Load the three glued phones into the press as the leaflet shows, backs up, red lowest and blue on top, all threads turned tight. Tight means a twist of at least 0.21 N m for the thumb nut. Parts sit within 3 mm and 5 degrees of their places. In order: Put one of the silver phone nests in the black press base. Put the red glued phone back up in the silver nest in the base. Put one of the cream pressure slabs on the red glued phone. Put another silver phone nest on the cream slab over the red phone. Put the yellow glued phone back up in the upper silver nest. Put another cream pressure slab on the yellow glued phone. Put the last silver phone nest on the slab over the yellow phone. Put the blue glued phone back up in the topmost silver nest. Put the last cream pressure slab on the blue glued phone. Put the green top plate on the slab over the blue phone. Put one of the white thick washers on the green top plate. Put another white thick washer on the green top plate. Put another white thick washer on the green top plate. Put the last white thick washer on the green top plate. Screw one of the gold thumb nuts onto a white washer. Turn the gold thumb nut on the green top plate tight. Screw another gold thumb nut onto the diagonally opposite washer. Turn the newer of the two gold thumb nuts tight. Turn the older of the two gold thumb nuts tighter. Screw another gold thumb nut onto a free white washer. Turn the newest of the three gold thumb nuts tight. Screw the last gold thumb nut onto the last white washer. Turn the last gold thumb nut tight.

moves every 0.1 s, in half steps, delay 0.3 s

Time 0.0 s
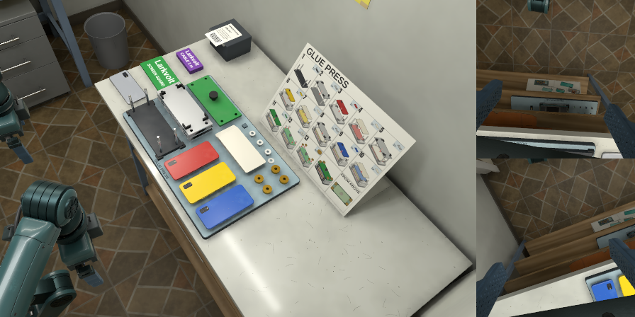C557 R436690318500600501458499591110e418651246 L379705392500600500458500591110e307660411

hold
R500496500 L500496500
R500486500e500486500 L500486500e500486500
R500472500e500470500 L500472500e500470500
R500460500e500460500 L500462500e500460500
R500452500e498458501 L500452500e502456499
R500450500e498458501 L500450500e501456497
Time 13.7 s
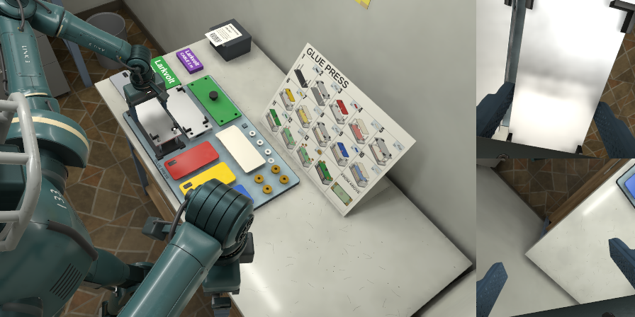C557 R499655298501600501493499600110e457616237 L441744448499600500417499445085e381645441

L500528500
L500546500
L500554500
L499544498
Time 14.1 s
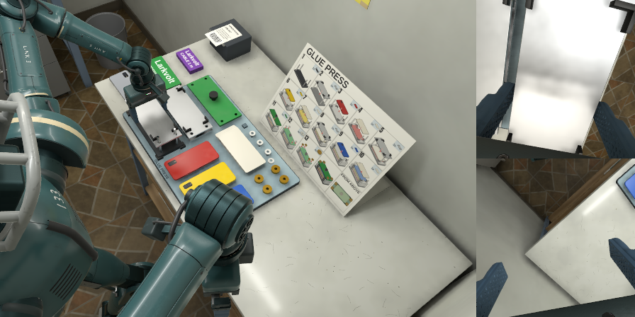C557 R499655298501600501493499600110e457616237 L442746448499600500417499445085e381646441

L499524498
L500508500
L500502500
hold
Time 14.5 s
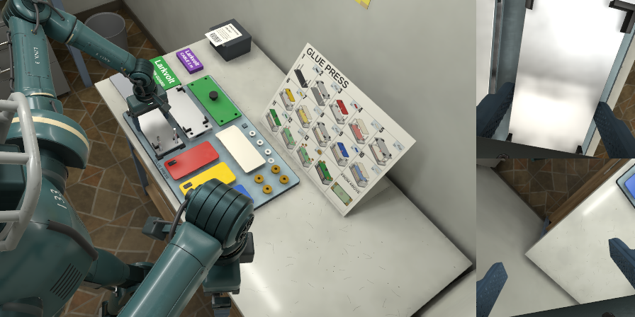C557 R499655298501600501493499600110e457616237 L441756448499600500417499445085e386651445

hold
L500502500500500500510
L500502500500500500508
hold
hold
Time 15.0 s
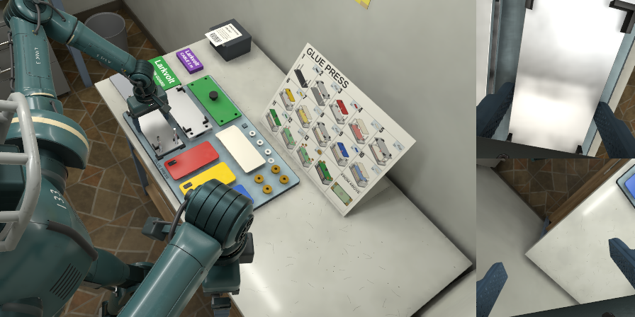C557 R499655298501600501493499600110e457616237 L441756448499600499416499445086e386651445

L500492500
L500478500
L502454499500498500500
L502428496500496500500
L510414491500486500493
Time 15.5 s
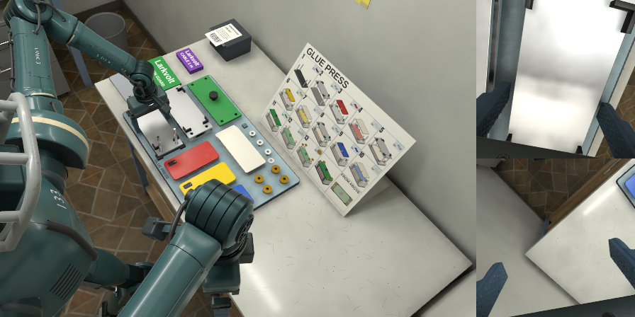C557 R499655298501600501493499600110e457616237 L441756448499600499417499445093e386651445

L523414477500468500500e482480483
L536434464500452500495
L543462456500442500500
L548486453498436501500
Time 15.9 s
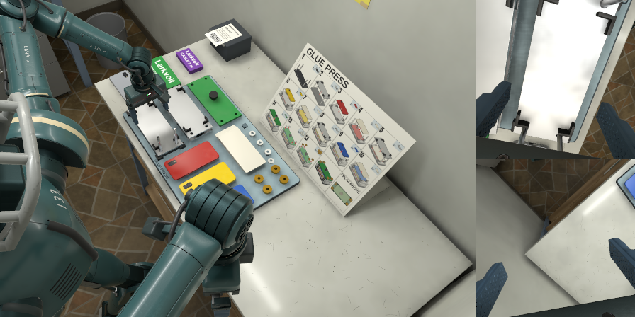C557 R499655298501600501493499600110e457616237 L443742447499600500419499441088e381644441

L548494453500436500500
L550496452500434500500
L548496453500434500500
L550496452500434500500
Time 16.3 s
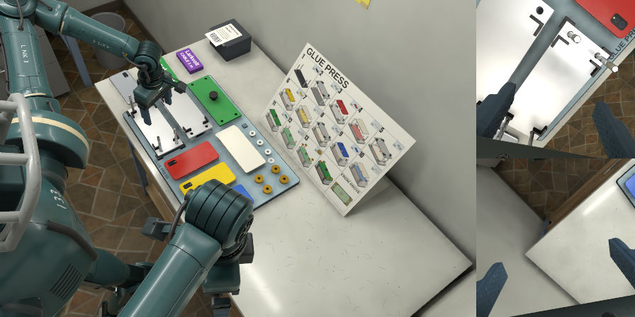C557 R499655298501600501493499600110e457616237 L452732438499600500450499413083e384645442

L548496453499434498500e544570526
L548498453499434498500
L547500456500436500500
L542516462500442500500e554652509
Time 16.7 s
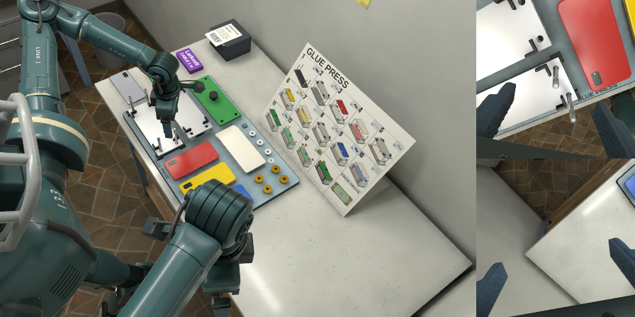C557 R499655298501600501493499600110e457616237 L462731428499600500498500400083e394653447

L533542470502456499500e547618495
L521552478502472499500e532568490
L509544489500486500500e513534494
L502530496
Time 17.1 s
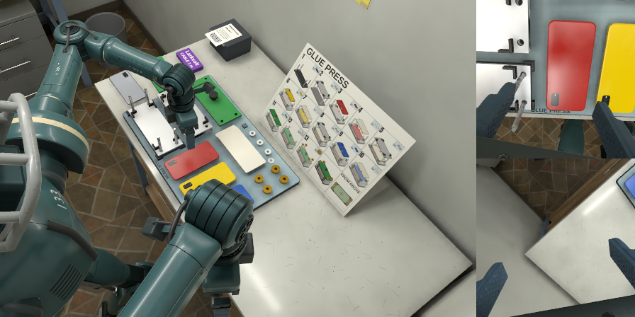C557 R499655298501600501493499600110e457616237 L473732418500600500544500410083e405680451

L500514500
hold
hold
hold
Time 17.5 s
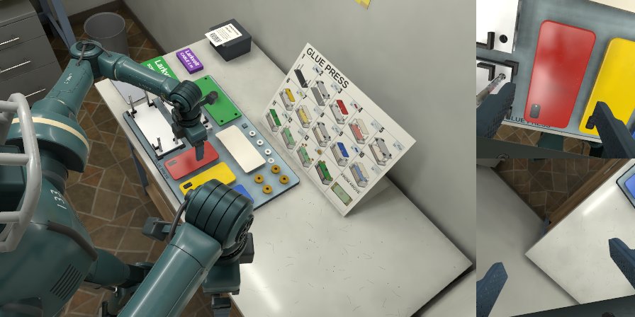C557 R499655298501600501493499600110e457616237 L476741415500600500555500417083e409690450

hold
L493508493
L485520488
L479540487
L479554487
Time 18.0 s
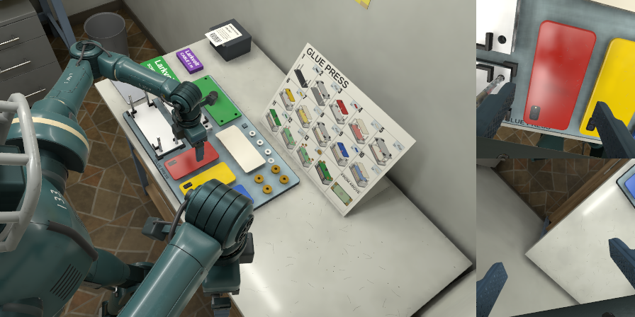C557 R499655298501600501493499600110e457616237 L476742415500600500555500416083e409690450

L487552492
L495542496
L499530498
L500518500500500500493
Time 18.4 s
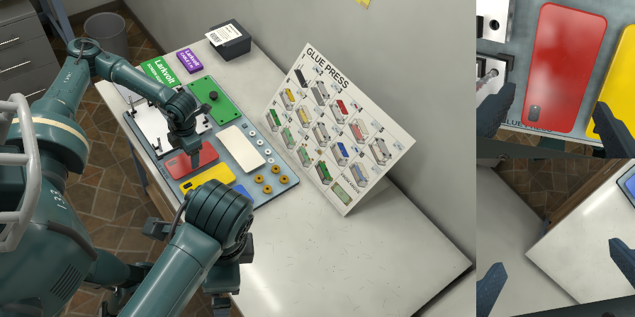C557 R499655298501600501493499600110e457616237 L472750413500600500555500416083e407689450

L500510500
hold
L500500500500500500493
hold
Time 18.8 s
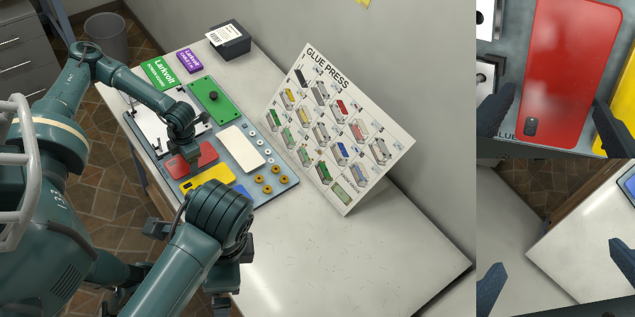C557 R499655298501600501493499600110e457616237 L471757412500600500555500416082e407692450

L500498500500500500493
L500496500
L500486500
L501468502
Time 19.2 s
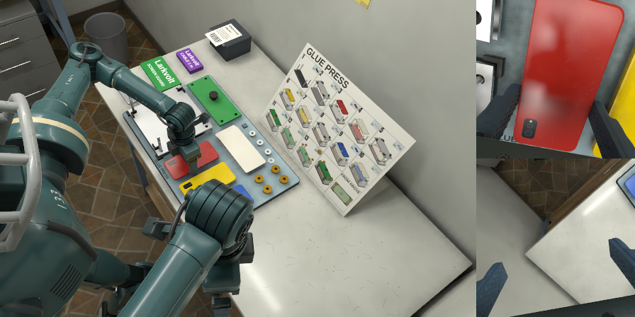C557 R499655298501600501493499600110e457616237 L471757412500600500555500416073e407692450

L499440503500502500500
L496414505500506500500
L487406516500520500500
L476412528500536500500
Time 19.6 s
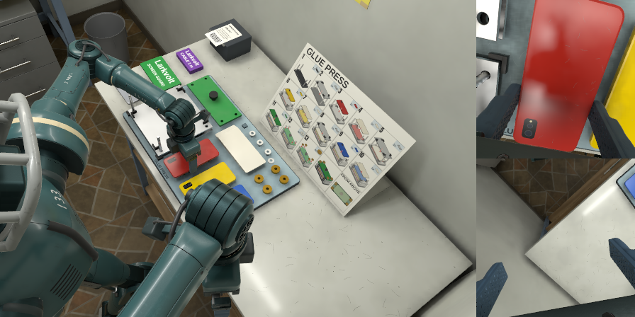C557 R499655298501600501493499600110e457616237 L471752412500600500555500416073e407690450

L466438540500552500500
L460466549500560500500
L458478552500562500500
L458482552500564500500
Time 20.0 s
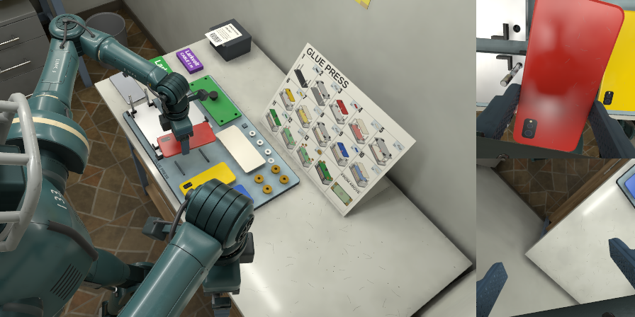C557 R499655298501600501493499600110e457616237 L467733417500600500537500407073e402672451

L458484555500566500500
L458486555500566500500
L458486552502566499500
L458486552502566499500
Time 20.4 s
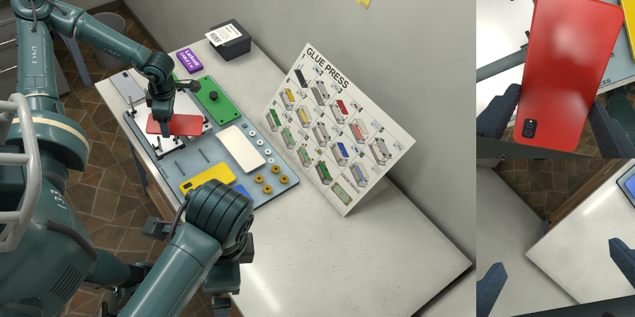C557 R499655298501600501493499600110e457616237 L458729428499600499490499401073e391649445

L457490554501566502500
L459504550501564502500
L466538542500554500500
L474572532500540500500
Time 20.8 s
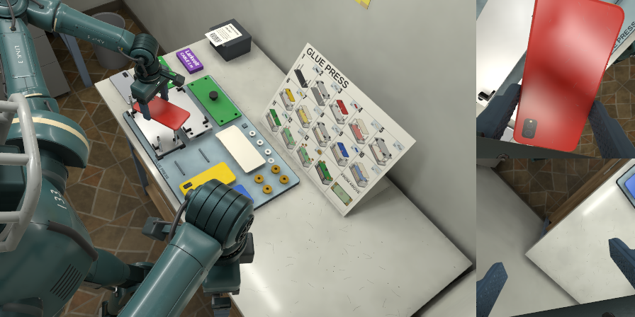C557 R499655298501600501493499600110e457616237 L447726442500600500438500421073e378642438

L486590519500524500500
L496588505
L500566500
L500540500
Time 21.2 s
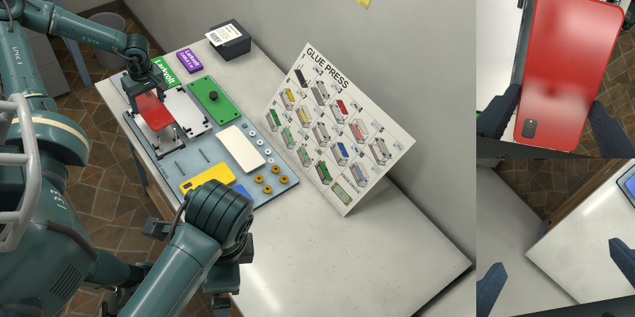C557 R499655298501600501493499600110e457616237 L441737448500600499418499443073e376644438

L500516500
hold
hold
L499498498
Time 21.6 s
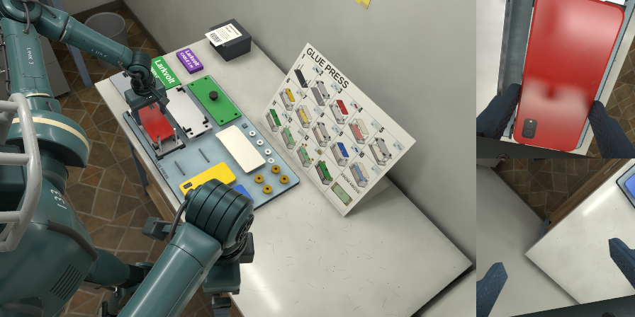C557 R499655298501600501493499600110e457616237 L441750449500600499417499445073e382649443

hold
L500502500
L500510500
L500514500
L500514500
L500514500
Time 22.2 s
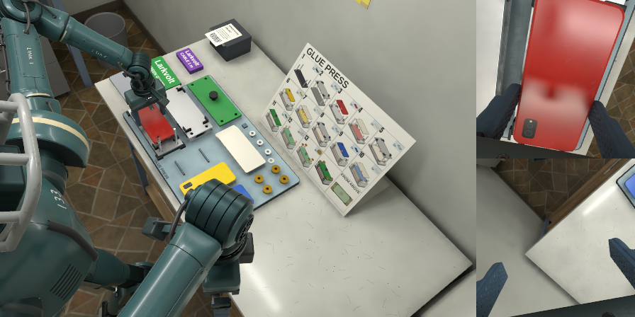C557 R499655298501600501493499600110e457616237 L441750449500600500417500444073e382649443

L500514500
L500510500501500502500
hold
hold
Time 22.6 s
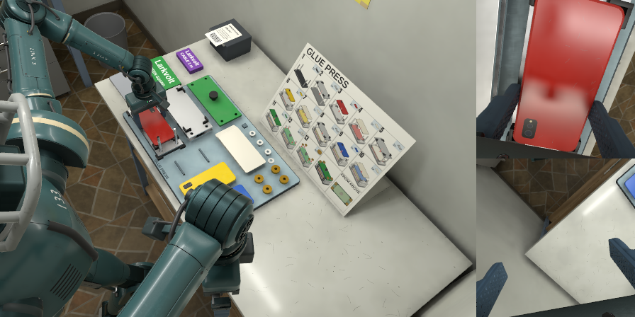C557 R499655298501600501493499600110e457616237 L441754449500600499417500445073e383651444

L500502500500500500510
L500502500500500500508
hold
hold
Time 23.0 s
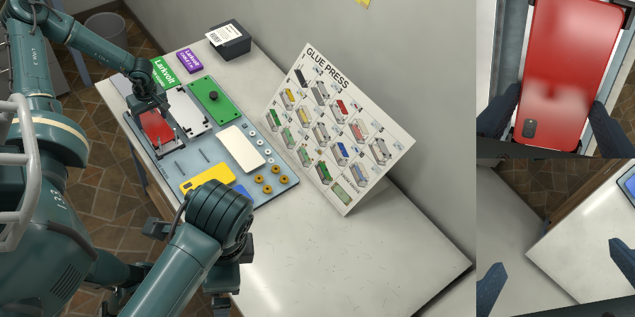C557 R499655298501600501493499600110e457616237 L441755449499600500417499445073e384651444

L500498500
L500486500
L500470500
L502446499
L508422497
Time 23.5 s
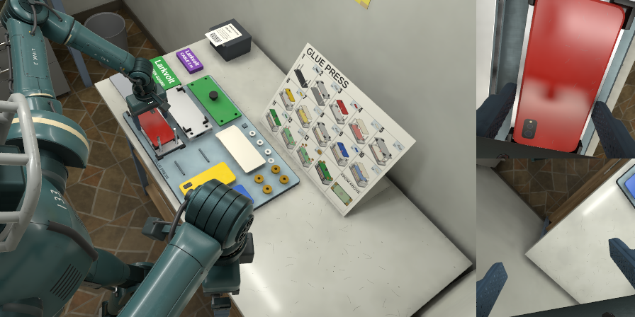C557 R499655298501600501493499600110e457616237 L441755449499600500417499445081e384652444

L527412487
L554418476500500500503e503508505
L580452465
L599484457
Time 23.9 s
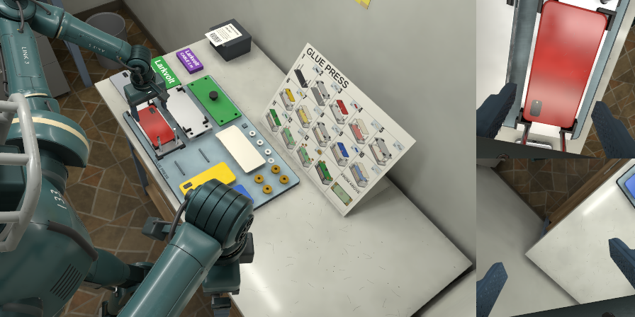C557 R499655298501600501493499600110e457616237 L443741448500600500417500444081e380647441

L607504452
L607512452500502500500
L606514453
L608514453e613658499
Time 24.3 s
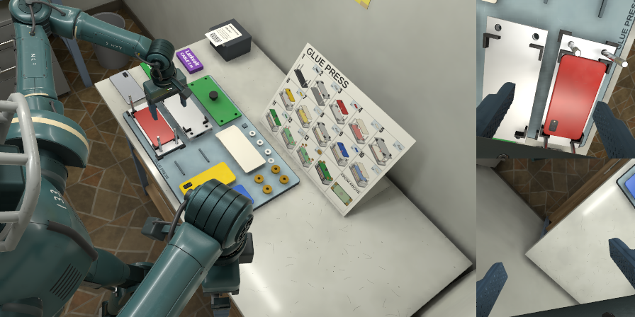C557 R499655298501600501493499600110e457616237 L461732440499600500417500445084e387654446

L608514453
L611512449
L607514447499500498500
L605514448e607526452
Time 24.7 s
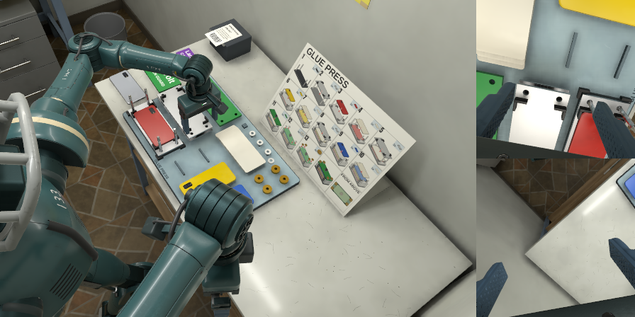C557 R499655298501600501493499600110e457616237 L485735430500600500416500445084e410685451

L598512456
L584508463
L557508474
L533506485
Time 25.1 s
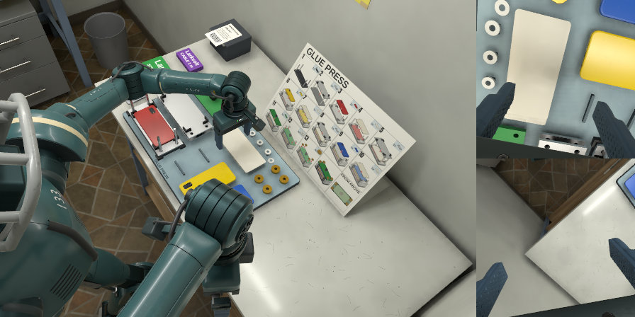C557 R499655298501600501493499600110e457616237 L509737419500600500417500445084e436700441

L515504494
hold
hold
hold
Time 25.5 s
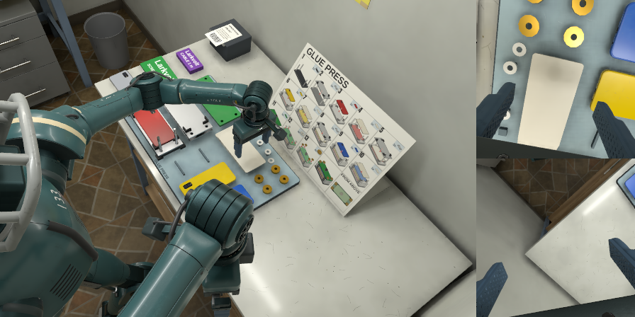C557 R499655298501600501493499600110e457616237 L520738414500600500416500445084e449701433

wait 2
L494504509
L486510519
L476518536
L467524551
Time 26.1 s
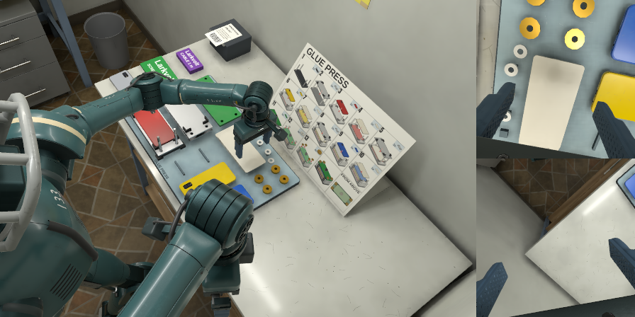C557 R499655298501600501493499600110e457616237 L520739414501600500416501445084e448701433

L464534553
L468544546
L482548527
L493546512
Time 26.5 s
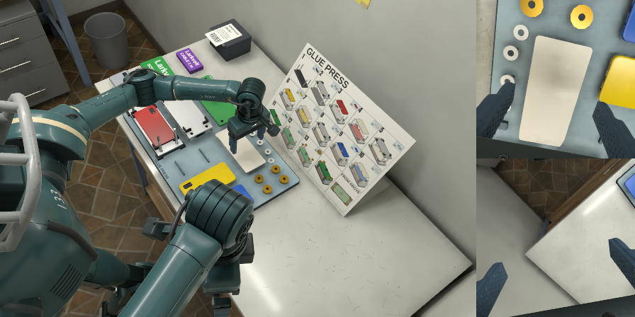C557 R499655298501600501493499600110e457616237 L515742422501600500416501445084e443701437

L499536503
L500522500500500500493
L500510500
L500504500500500500493
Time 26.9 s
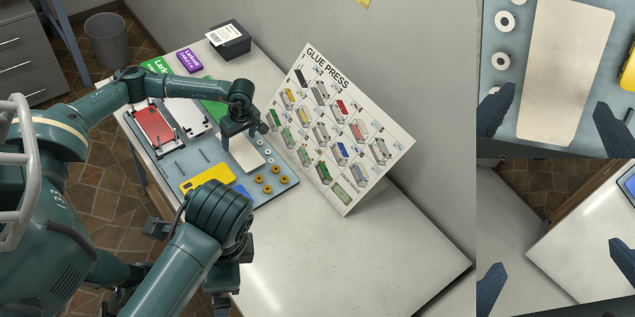C557 R499655298501600501493499600110e457616237 L510753428500600500416500445084e436703439

L500500500500500500493
L500500500500500500493
hold
L500498500500500500493
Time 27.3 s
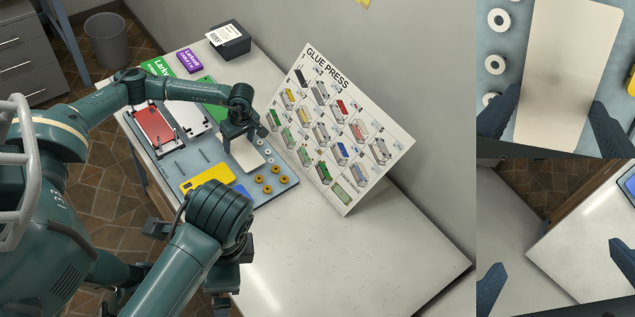C557 R499655298501600501493499600110e457616237 L511755428500600500416500445074e436703439

L500488500500500500504
L496474501
L477466506
L456462513
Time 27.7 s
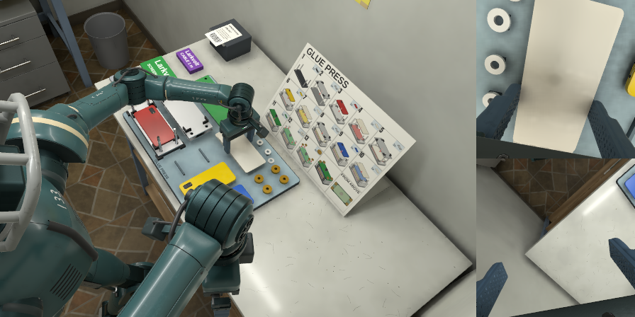C557 R499655298501600501493499600110e457616237 L510755428500600500416500445073e436703439

L428462522
L410462527
L400460531
L396458532
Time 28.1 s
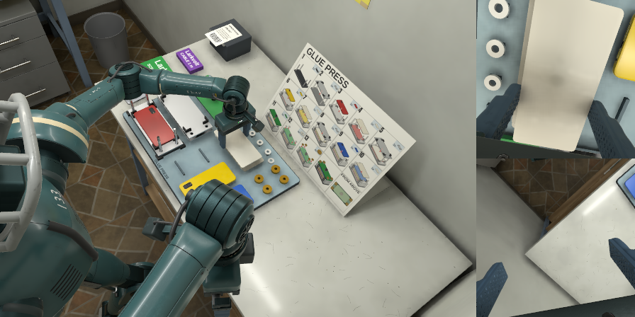C557 R499655298501600501493499600110e457616237 L505749430501600500416501445073e431700443

L395460530
L395460530
L396458532
L398460531
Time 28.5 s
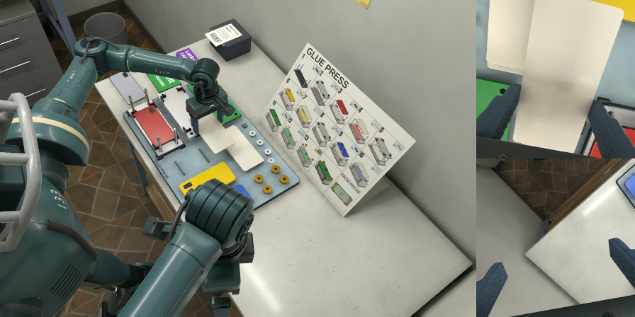C557 R499655298500600501493499600110e457616237 L484740436501600500416501445073e410684451

L396468532e411406454
L399484532e420434453
L419524526
L440564519
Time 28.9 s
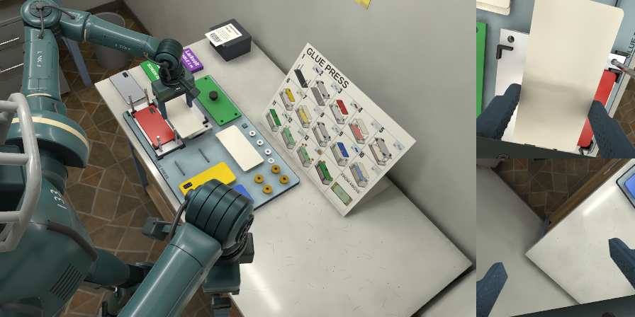C557 R499655298500600501493499600110e457616237 L461731443500600500416500445073e389656447

L468584510501500502500
L489582505
L498560501
L502534499
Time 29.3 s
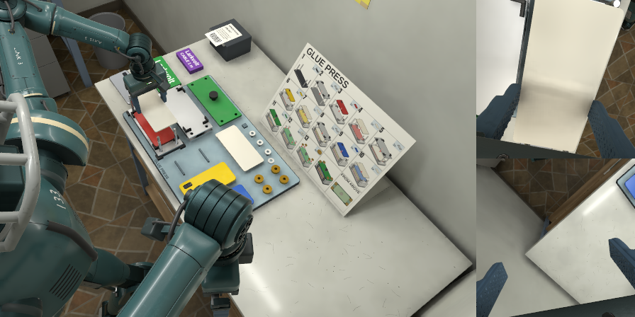C557 R499655298501600501493499600110e457616237 L443736448500600499416500445073e377646440

L502516499
L500504500
hold
hold
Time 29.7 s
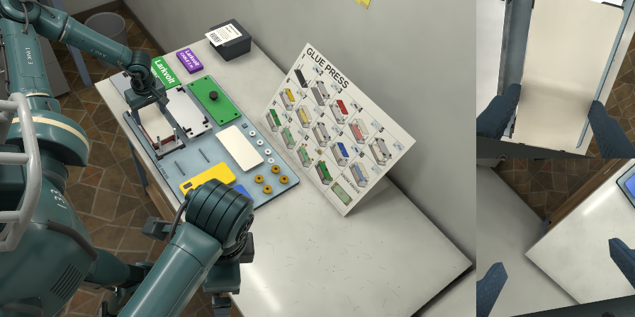C557 R499655298501600501493499600110e457616237 L441750448500600499416499445073e381650443

L500506500
L500512500
L500514500
L500510500
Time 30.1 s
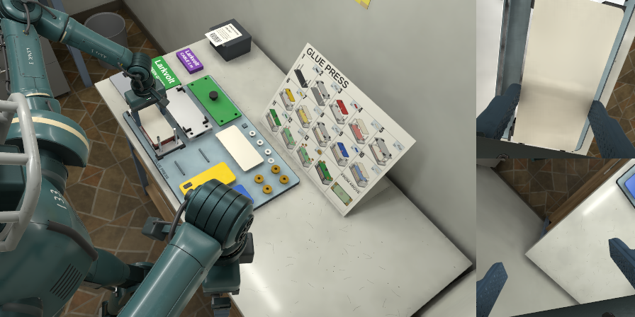C557 R499655298501600501493499600110e457616237 L441750448500600500417500445073e381650443

L500506500
hold
hold
L500502500500500500510
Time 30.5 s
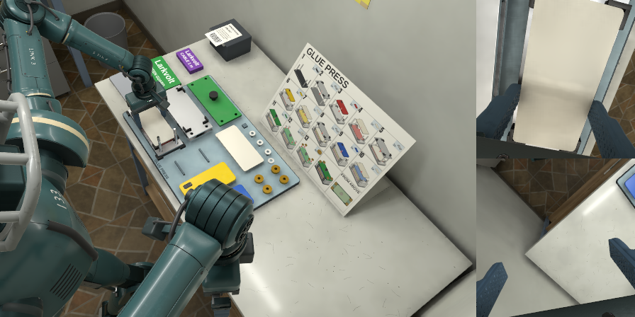C557 R499655298501600501493499600110e457616237 L441753448500600499416500445073e383651444

L500502500500500500509
hold
hold
L500498500
L500488500
